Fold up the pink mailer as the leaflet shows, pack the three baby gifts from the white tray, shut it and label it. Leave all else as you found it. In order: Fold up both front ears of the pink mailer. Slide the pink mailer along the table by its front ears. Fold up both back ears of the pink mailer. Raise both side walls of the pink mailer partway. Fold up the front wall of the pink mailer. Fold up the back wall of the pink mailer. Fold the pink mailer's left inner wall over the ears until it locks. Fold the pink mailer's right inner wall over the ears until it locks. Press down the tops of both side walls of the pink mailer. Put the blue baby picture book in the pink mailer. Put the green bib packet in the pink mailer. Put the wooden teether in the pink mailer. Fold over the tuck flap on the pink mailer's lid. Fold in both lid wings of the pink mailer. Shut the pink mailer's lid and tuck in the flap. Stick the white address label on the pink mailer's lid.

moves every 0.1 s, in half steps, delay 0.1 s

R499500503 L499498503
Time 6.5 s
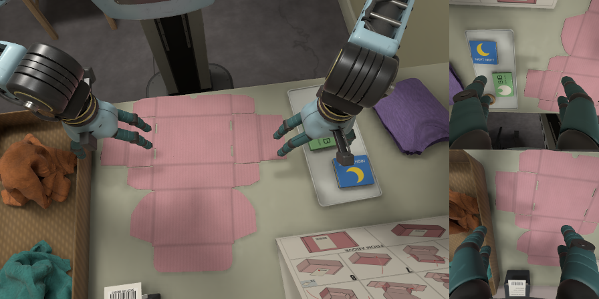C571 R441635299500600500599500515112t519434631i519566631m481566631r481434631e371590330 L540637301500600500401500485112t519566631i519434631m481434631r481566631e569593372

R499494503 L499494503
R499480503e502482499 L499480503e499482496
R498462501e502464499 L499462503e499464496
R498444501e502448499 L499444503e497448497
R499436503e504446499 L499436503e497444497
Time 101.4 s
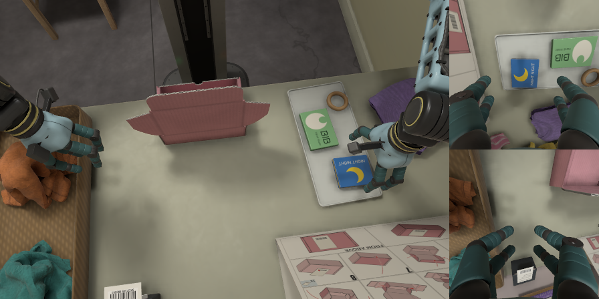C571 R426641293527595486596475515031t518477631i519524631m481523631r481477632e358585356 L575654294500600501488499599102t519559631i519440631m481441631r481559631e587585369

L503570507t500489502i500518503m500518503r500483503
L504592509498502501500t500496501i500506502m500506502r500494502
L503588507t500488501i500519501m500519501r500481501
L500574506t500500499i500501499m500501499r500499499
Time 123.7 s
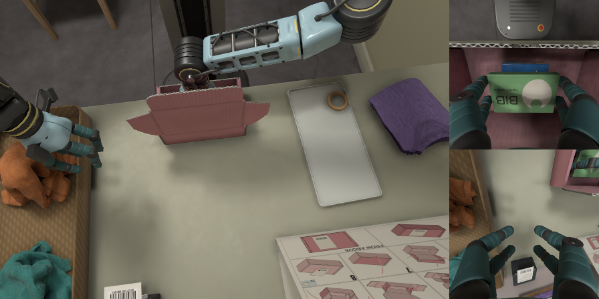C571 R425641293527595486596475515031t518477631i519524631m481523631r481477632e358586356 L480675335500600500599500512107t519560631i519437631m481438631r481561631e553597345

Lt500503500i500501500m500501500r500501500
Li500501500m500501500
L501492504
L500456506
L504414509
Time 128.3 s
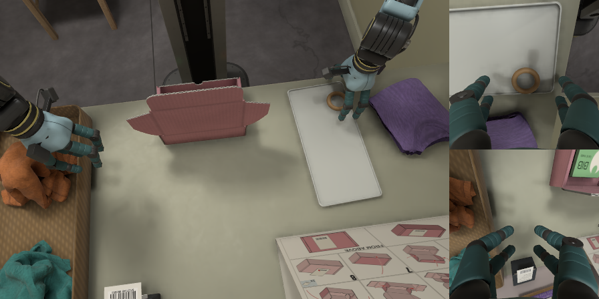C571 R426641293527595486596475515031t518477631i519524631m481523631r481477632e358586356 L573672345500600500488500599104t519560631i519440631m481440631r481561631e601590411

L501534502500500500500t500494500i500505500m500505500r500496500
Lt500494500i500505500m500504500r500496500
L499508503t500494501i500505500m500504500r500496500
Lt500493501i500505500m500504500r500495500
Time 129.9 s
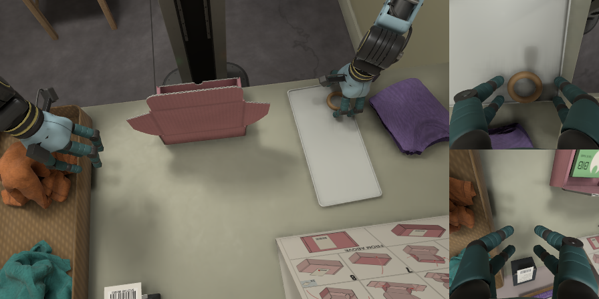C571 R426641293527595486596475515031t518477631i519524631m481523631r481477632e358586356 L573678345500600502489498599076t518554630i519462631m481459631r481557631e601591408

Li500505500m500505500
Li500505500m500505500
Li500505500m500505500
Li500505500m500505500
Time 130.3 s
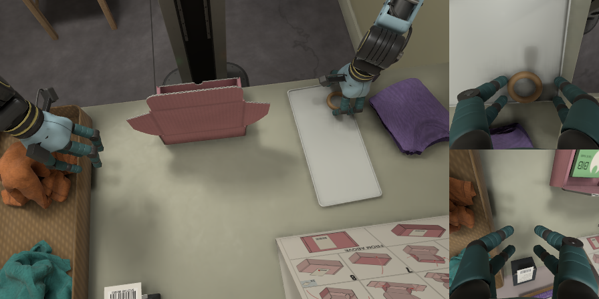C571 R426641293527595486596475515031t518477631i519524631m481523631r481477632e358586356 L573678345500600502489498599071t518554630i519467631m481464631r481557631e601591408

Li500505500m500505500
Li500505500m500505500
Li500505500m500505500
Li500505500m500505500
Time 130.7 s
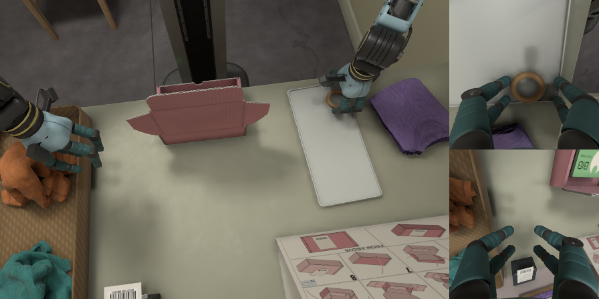C571 R426641293527595486596475515031t518477631i519524631m481523631r481477632e358586356 L573678345500600502489498599065t518554630i519472631m481470631r481557631e601591408

Li500505500m500505500
L501502502i500505500m500506500
L501486502i500505500m500506500
L501466502i500505500m500506500
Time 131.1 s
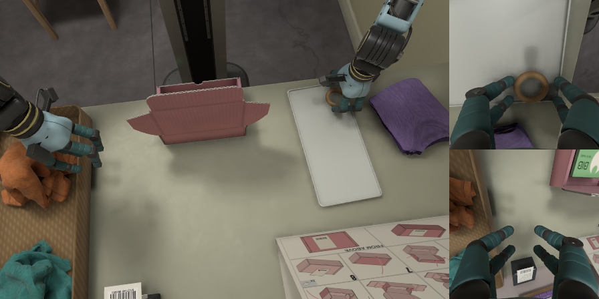C571 R426641293527595486596475515031t518477631i519524631m481523631r481477632e358586356 L573678345500600502489498599060t518554630i519478631m481475631r481557631e601591408

L501448502t500499500i500505500m500506500
L499444503i500505500m500506500
L499458503i500505500m500506500
Li500505500m500506500
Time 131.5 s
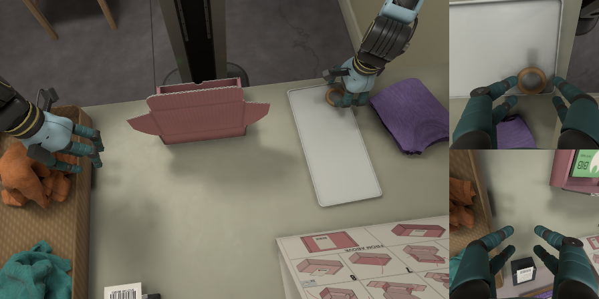C571 R426641293527595486596475515031t518477631i519524631m481523631r481477632e358586356 L574671345500600500488500599052t518552631i519484631m481482631r481557631e601590412

Li500505500m500506500
Li500505500m500506500
Li500505500m500506500
Li500505500m500506500
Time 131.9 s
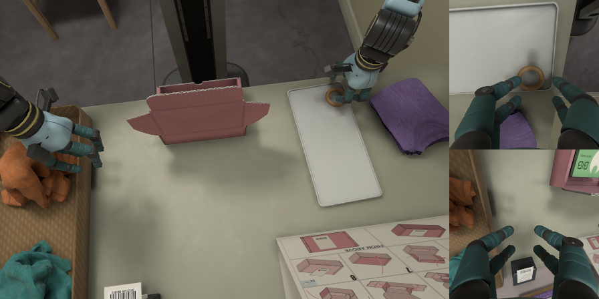C571 R426641293527595486596475515031t518477631i519524631m481523631r481477632e358586356 L574669345500600500488500599046t518552631i519489631m481489631r481557631e601590413

Li500505500m500505500
Lt500495501i500504498m500504498r500494501
Lt500493501i500505497m500506497r500490502
Lt500495500i500501500m500501500r500495500
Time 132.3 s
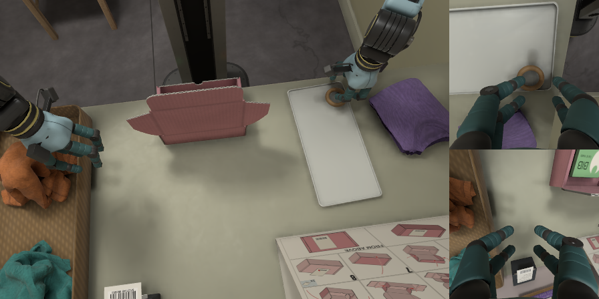C571 R426641293527595486596475515031t518477631i519524631m481523631r481477632e358586356 L574669345500600500488500599040t518551631i519495631m481495631r481556631e601590413

Lt500496499r500497499
Lt500496500r500498499
Lt500495500r500497500
Lt500495500r500495500
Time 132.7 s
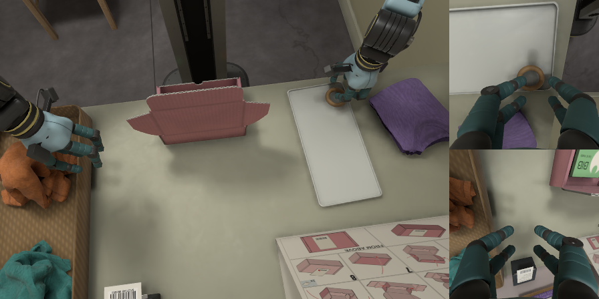C571 R426641293527595486596475515031t518477631i519524631m481523631r481477632e358586356 L574669345500600500488500599032t518544631i519496631m481496631r481549631e601590413

Lt500495500
Lt500495500r500496500
Lt500495500r500496500
Lt500495500r500495500
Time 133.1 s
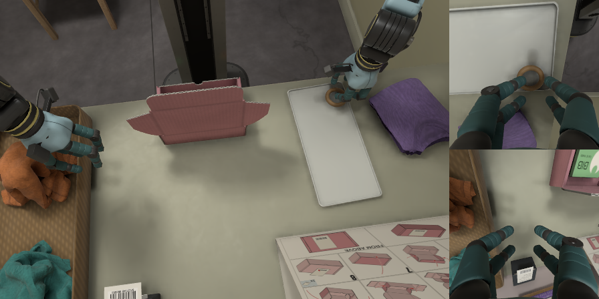C571 R426641293527595486596475515031t518477631i519524631m481523631r481477632e358586356 L574669345500600500488500599026t518538631i519496631m481496631r481545631e601590413

Lt500495500
Lt500495500r500495500
Lt500495500r500495500
Lt500495500r500495500
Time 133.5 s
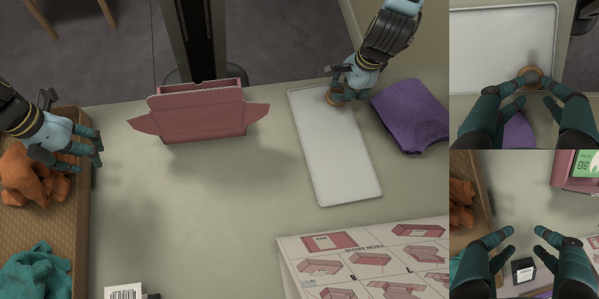C571 R426641293527595486596475515031t518477631i519524631m481523631r481477632e358586356 L574669345500600500488500599020t518532631i519496631m481496631r481540631e601590413

Lt500495500r500495500
Lt500495500r500495500
Lt500495500r500495500
Lt500495500r500495500
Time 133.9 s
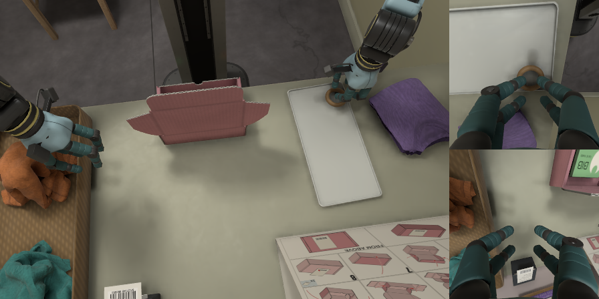C571 R426641293527595486596475515031t518477631i519524631m481523631r481477632e358586356 L574669345500600500488500599014t518526631i519496631m481496631r481535631e601590413

Lt500495500r500495500
Lt500495500r500495500
Lt500495500r500495500
Lt500495500r500494500
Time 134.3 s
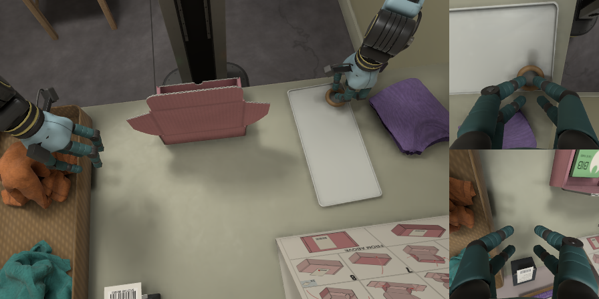C571 R426641293527595486596475515031t518477631i519524631m481523631r481477632e358586356 L574669345500600500488500599008t518520631i519496631m481496631r481529631e601590413

Lt500495500r500494500
Lt500495500r500494500
Lt500495500r500494500
Lt500495500r500494500
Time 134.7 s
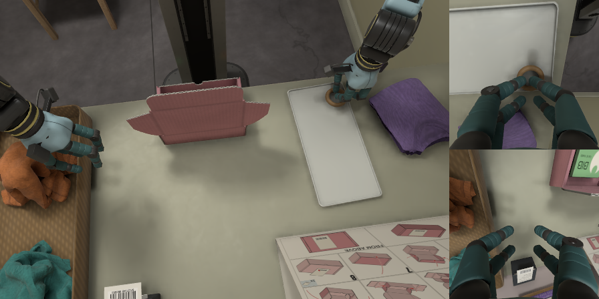C571 R426641293527595486596475515031t518477631i519524631m481523631r481477632e358586356 L574669345500600500488500599002t518514631i519496631m481496631r481523631e601590413

L500506504t500507500i500485500m500484500r500499500
L495524515t500521500i500473500m500472500r500512500
L492544523t500527500i500465500m500466500r500523500
L491554521t500522500i500474500
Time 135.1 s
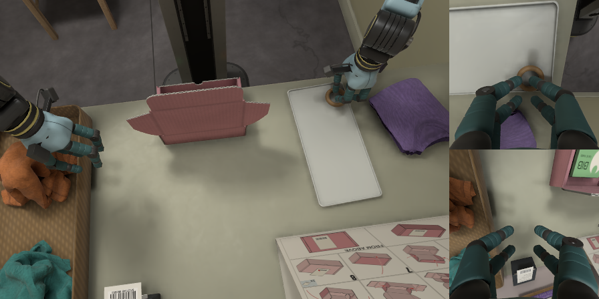C571 R426641293527595486596475515031t518477631i519524631m481523631r481477632e358586356 L574670345500600500488500599018t518519632i519485631m481484632r481521632e601590413

L494550513m500485499
L498532505
hold
hold
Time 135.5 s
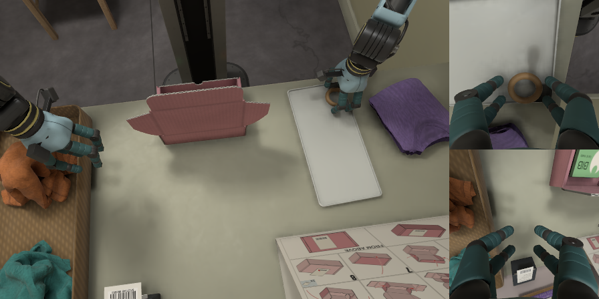C571 R426641293527595486596475515031t518477631i519524631m481523631r481477632e358586356 L572678348500600500488500599064t518540632i519460631m481460631r481540631e601591411

hold
Lt500496500i500504500m500505500r500495500
hold
Li500505500m500505500
Lt500495500i500505500m500505500r500495500
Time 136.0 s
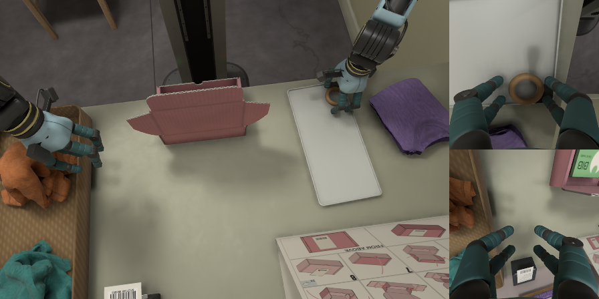C571 R426641293527595486596475515031t518477631i519524631m481523631r481477632e358586356 L572678348500600500488500599062t518539631i519460631m481462631r481539631e601591411

Li500505500m500505500r500495500
Lt500495500i500505500m500505500r500495500
Lt500495500i500505500m500505500r500495500
Lt500495500i500505500m500505500r500495500
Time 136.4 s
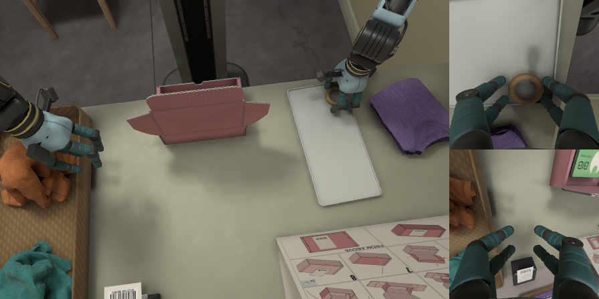C571 R426641293527595486596475515031t518477631i519524631m481523631r481477632e358586356 L572678348500600500488500599055t518535631i519464631m481466631r481535631e601591411

Lt500495500i500505500m500505500r500495500
Lt500495500i500505500m500505500r500495500
Lt500500499i500505500m500500499r500495500
Li500505500m500499500r500495500
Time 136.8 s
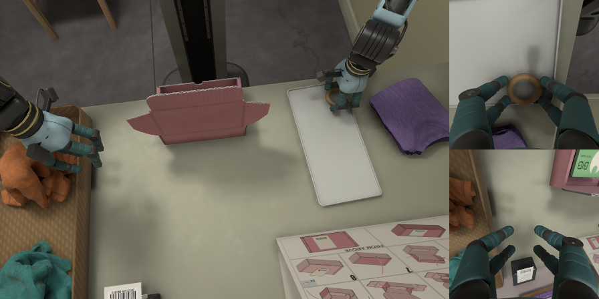C571 R426641293527595486596475515031t518477631i519524631m481523631r481477632e358586356 L572678348500600500488500599047t518532631i519468631m481470631r481531631e601591411

Lt500498499i500502499m500503499r500497499
Lt500494500i500507499m500509499r500492499
Lt500494500
Li500508499m500507499
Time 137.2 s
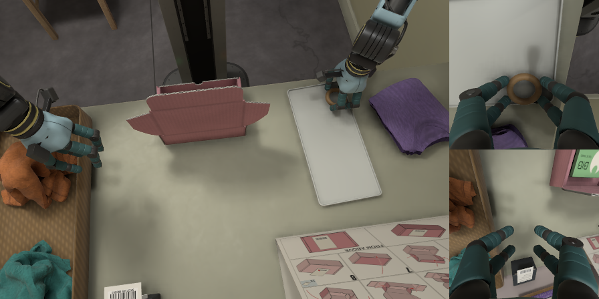C571 R426641293527595486596475515031t518477631i519524631m481523631r481477632e358586356 L572678348500600500488500599046t518531631i519469631m481470631r481530631e601591411

L501496502i500507499r500493499
L501480502
L501460502
L499444503
L499446503
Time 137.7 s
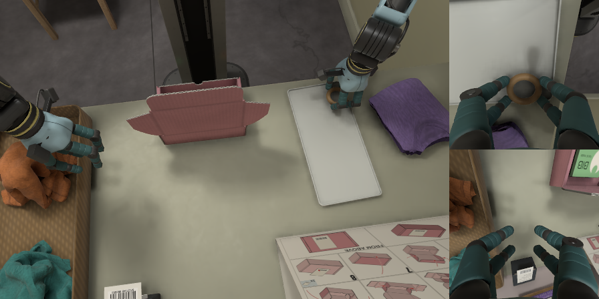C571 R426641292527595486596475515031t518477631i519524631m481523631r481477632e358586356 L573676348500600500488500599044t518531631i519470631m481471631r481530631e601591413

L498462501
hold
hold
hold
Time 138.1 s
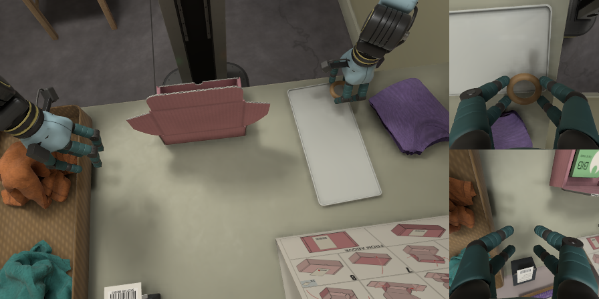C571 R426641293527595486596475515031t518477631i519524631m481523631r481477632e358586356 L572669348500600500488500599044t518531631i519470631m481471631r481530631e600590415

hold
L483494500500516500500
L467488498500530500500
L452484497500542500500
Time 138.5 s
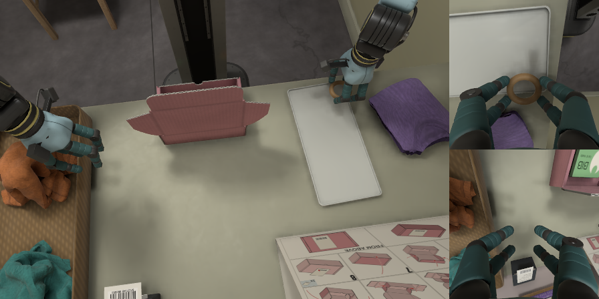C571 R426641293527595486596475515031t518477631i519524631m481523631r481477632e358586356 L571668348500600500493500600044t518531631i519470631m481471631r481530631e600590415

L447484497500546500500
L447484495500548500500
L449484496500548500500
L448484494500548500500
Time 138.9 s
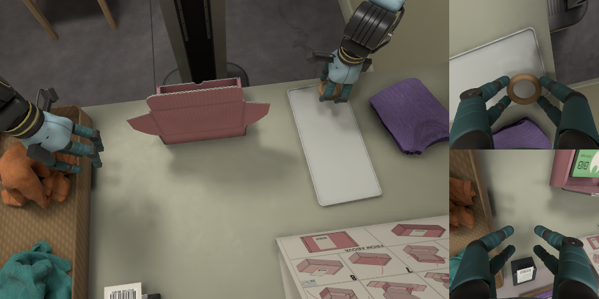C571 R426641293527595486596475515031t518477631i519524631m481523631r481477632e358586356 L563666346500600500519500598044t518531631i519470631m481471631r481530631e601590410

L447484497500546500500
L447484495500546500500
L447482495501546502500
L447482495501548502500
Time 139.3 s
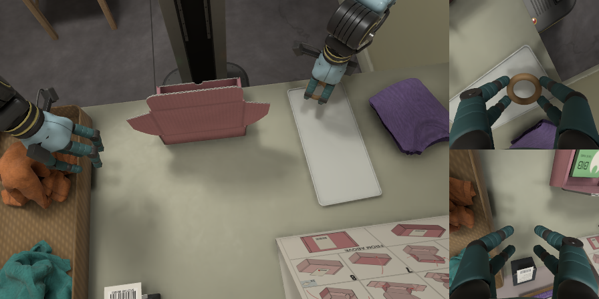C571 R426641293527595486596475515031t518477631i519524631m481523631r481477632e358586356 L554663345501600500545500589044t518531631i519470631m481471631r481530631e600591404

L447484497501548502500
L449484496498548501500e491496454
L449484496500546500500
L449482496500546500500
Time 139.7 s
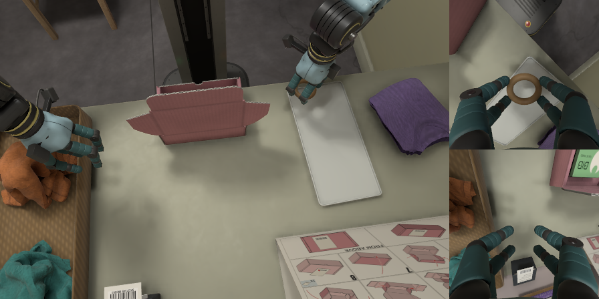C571 R426641293527595486596475515031t518477631i519524631m481523631r481477632e358586356 L545660344500600500568500574044t518531631i519470631m481471631r481530631e599591397

L447484497500546500500
L447484497498546501500
L447484497499546503500
L447484495501546502500
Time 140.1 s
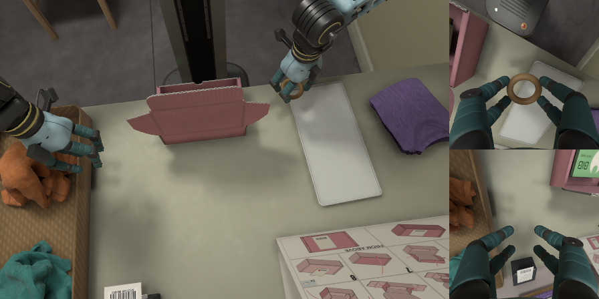C571 R426641293527595486596475515031t518477631i519524631m481523631r481477632e358586356 L536658343500600500585500553044t518531631i519470631m481471631r481530631e597591389

L444486494500544500500
L438488496500542500500
L434488496500540500500
L426490497498536501500e455496429
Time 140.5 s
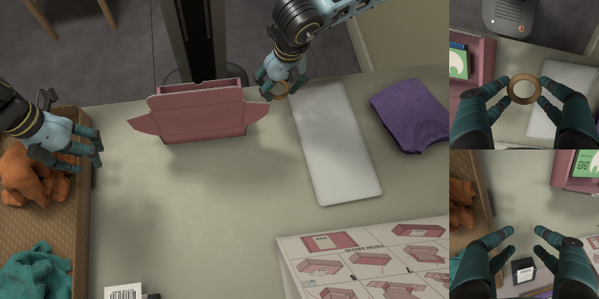C571 R426641293527595486596475515031t518477631i519524631m481523631r481477632e358586356 L527656341500600500596500529044t518531631i519470631m481471631r481530631e594591380

L417494496498530501500e446494422
L402502495498520501500e433504415
L387508497498512501500e415510408
L376510495e403514409
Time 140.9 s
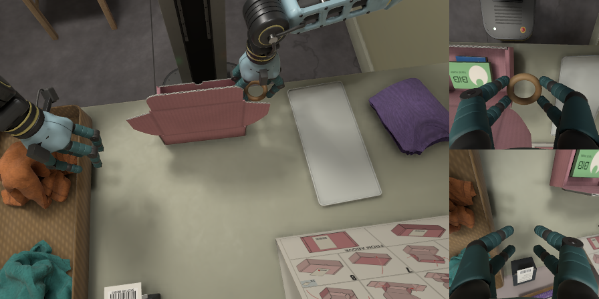C571 R426641293527595486596475515031t518477631i519524631m481523631r481477632e358587356 L512655340501600500599499513044t518531631i519470631m481471631r481530631e586591367

L367514496e387516413
L367518496
L376524495
L408544489
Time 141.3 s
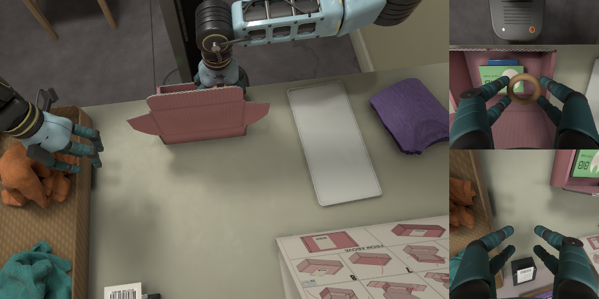C571 R425641293527595486596475515031t518477631i519524631m481523631r481477632e358586356 L491658338501600499599499512044t518531631i519470631m481471631r481530631e568593351

L442564484497500503500
L476568483
L494560490
L502538495498500501500
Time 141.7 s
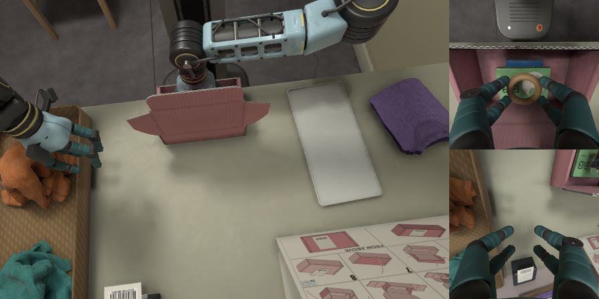C571 R425641293527595486596475515031t518477631i519524631m481523631r481477632e358586356 L480667335500600499599500511044t518531631i519470631m481471631r481529631e555599346

L502518499
hold
hold
hold
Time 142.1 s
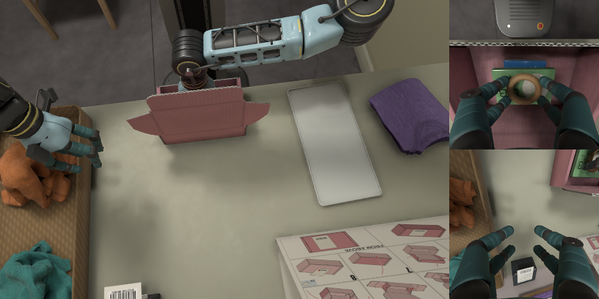C571 R425641293527595486596475515031t518477631i519524631m481523631r481477632e358586356 L480671335500600498599500511044t518531631i519470631m481471631r481529631e555601346

hold
hold
hold
L503500503
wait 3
Lt500496499i500505499m500505499r500495499
Lt500499500i500502500m500502500r500498500
Lt500501500i500499500m500499500r500501500
Lt500503500i500497500m500497500r500503500
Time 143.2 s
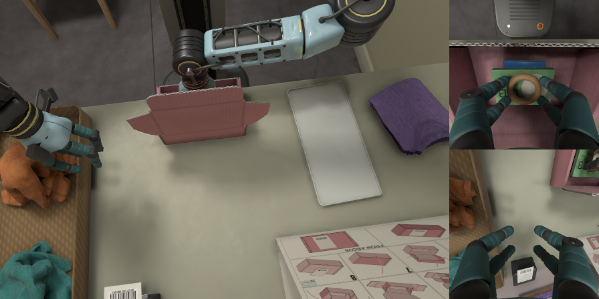C571 R425641293527595486596475515031t518477631i519524631m481523631r481477632e358587356 L481671335500600498599500511045t519531631i519470631m481470631r481530631e555601346

Lt500505500i500495500m500495500r500505500
Lt500505500i500494500m500494500r500506500
Lt500503500i500496500
Li500498500m500498500r500502500
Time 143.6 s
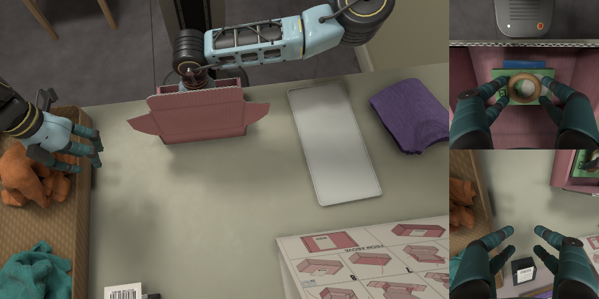C571 R425641293527595486596475515031t518477631i519524631m481523631r481477632e358587356 L481671335500600498599500511054t519536631i519466631m481466631r481534631e555601346

L501494502
L500466506
L500434511
L501408514e507452495
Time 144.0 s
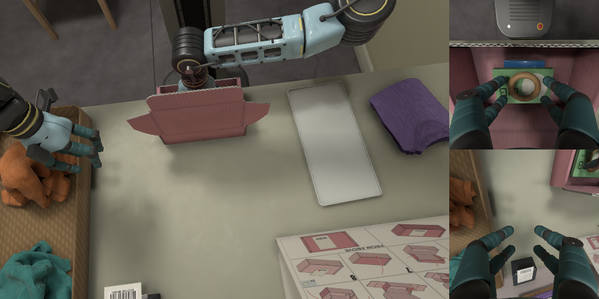C571 R425641293527595486596475515031t518477631i519524631m481523631r481477632e358587356 L481668335500600498599500511056t519537631i519464631m481464631r481536631e555601346

L501404514
L502430512
hold
L501488504
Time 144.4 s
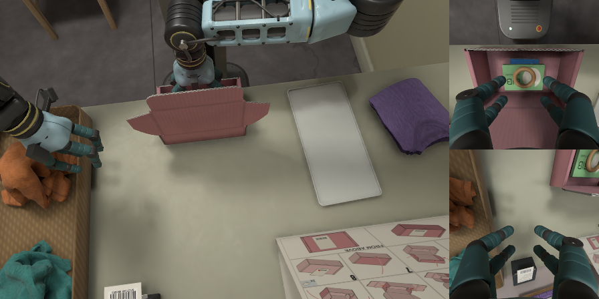C571 R425641293527595486596475515031t518477631i519524631m481523631r481477632e358586356 L480654337500600498599500511056t519537631i519464631m481464631r481536631e556593345

hold
hold
hold
B496500500
B485500500
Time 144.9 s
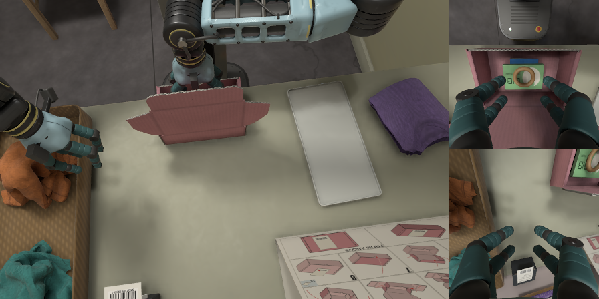C571 R425641293527595486596475515031t518477631i519524631m481523631r481477632e358586356 L480654337500600498599500511056t519537631i519464631m481464631r481536631e556593345

B469500500
B455500500
B445500500
B442500499
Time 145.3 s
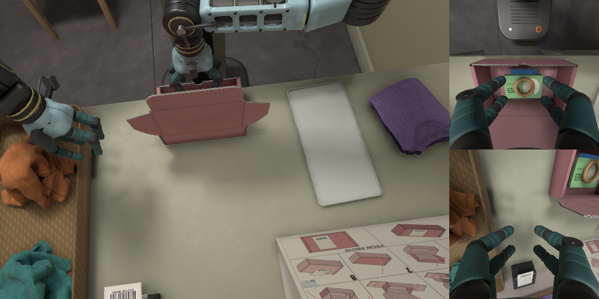C571 R424641303527595487596475515031t518477631i519524631m481523631r481477632e356586367 L479654347500600498599500511056t519537631i519464631m481464631r481536631e555593356

B444500499
B453500500
B465499500
B481499500
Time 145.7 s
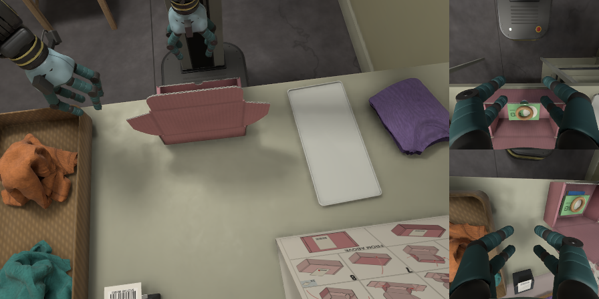C571 R421641327527595486596475515031t518477631i519524631m481523631r481477632e354586390 L476653371500600498599500511056t519537631i519464631m481464631r481536631e552593379

hold
hold
hold
hold
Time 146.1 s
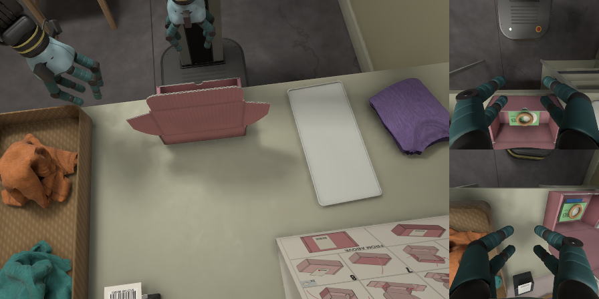C571 R420641331527595486596475515031t518477631i519524631m481523631r481477632e353586394 L475654375500600498599500511056t519537631i519464631m481464631r481536631e551593383

hold
hold
hold
hold
